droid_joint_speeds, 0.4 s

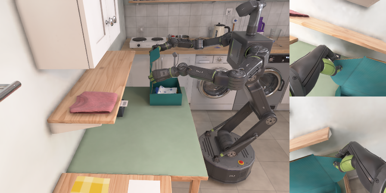R joints 63 41 -55 85 40 -38 90, 701 -173 1100, 47 69 -55, 87 -46 16, 0, tips 15 37 124, 21 51 125, 4 52 126, -12 53 123, -28 49 110. L joints 79 51 -81 87 36 -30 111, 694 219 1091, 51 -65 -56, -84 -52 -16, 1, tips 14 -35 125, 21 -49 125, 5 -52 125, -13 -52 123, -28 -49 109. Torso joints 459. Base. Camera 668 1381 1625, 6 -86 -51, -100 -5 -3

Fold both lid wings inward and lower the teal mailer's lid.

[-0.09, -0.05, 0.07, 0.29, -0.54, -0.48, 0.60, 1.00, 0.000, 0.000, 0.000, 0.000, 0.000, 0.000, 0.000, 0.000, 0.000, 0.000, 0.000, 0.000, 0.000, 0.000, 0.000, -0.11, -0.04, 0.14, 0.28, -0.44, -0.57, 0.51, 1.00, 0.000, 0.000, 0.000, 0.000, 0.000, 0.000, 0.000, 0.000, 0.000, 0.000, 0.000, 0.000, 0.000, 0.000, 0.000, 0.001, 0.000, 0.000, 0.000]
